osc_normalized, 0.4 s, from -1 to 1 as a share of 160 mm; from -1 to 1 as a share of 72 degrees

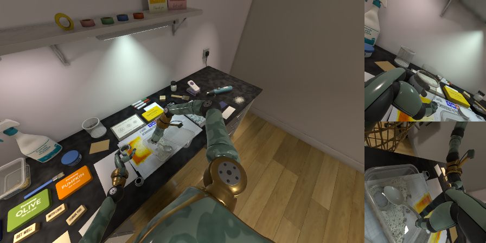R 419 -259 808, 27 1 -96, -9 100 -1, 0, tips 12 32 105, 13 48 106, 5 37 56. L 471 -145 844, 15 -96 -23, -99 -15 0, 22, tips 13 -22 103, 17 -60 104, 4 -55 105. Camera 103 -66 1387, 38 -52 -76, -80 -60 0

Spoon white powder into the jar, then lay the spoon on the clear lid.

[0.003, 0.008, 0.007, -0.003, -0.010, 0.004, 1.00, 0.000, 0.000, 0.000, 0.000, 0.000, 0.000, 0.000, 0.000, 0.000, 0.000, 0.000, 0.000, 0.000, 0.000, 0.000, 0.81, 0.000, 0.000, 0.000, 0.000, 0.000, 0.000, 0.000, 0.000, 0.000]
